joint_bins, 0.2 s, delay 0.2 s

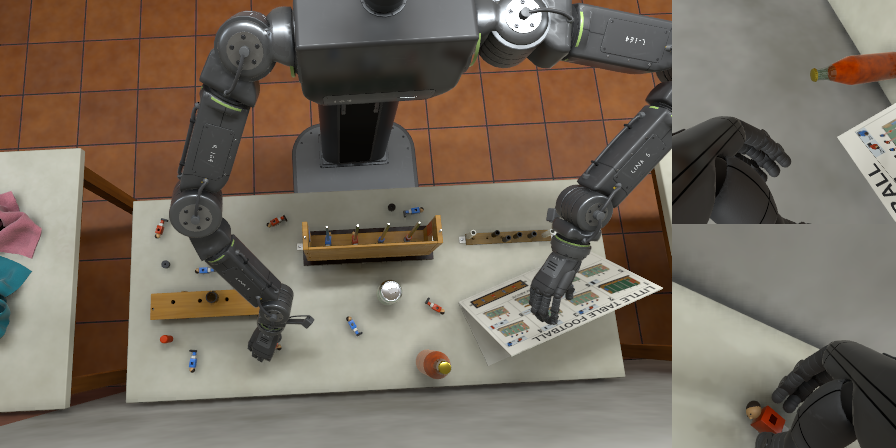R joints 50 31 -99 61 18 -46 105, 548 -261 669, 0 0 -100, 88 -48 0, 26, tips 13 19 105, 17 57 106, 3 57 106, -10 59 102, -23 59 92. L joints 81 84 -105 126 14 -30 11, 503 319 987, 66 38 -65, -50 87 0, 50, tips 12 -8 104, 18 -71 106, 4 -70 105, -10 -71 102, -23 -73 92. Torso joints 772. Base. Camera 527 -97 1946, -21 1 -98, 6 100 0

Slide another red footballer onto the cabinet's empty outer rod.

128 128 128 128 128 128 128 0 128 131 128 128 125 128 128 125 128 128 125 128 128 126 128 128 128 128 128 128 128 128 159 128 128 128 128 128 128 128 128 128 128 128 128 128 128 128 128 128 128 128
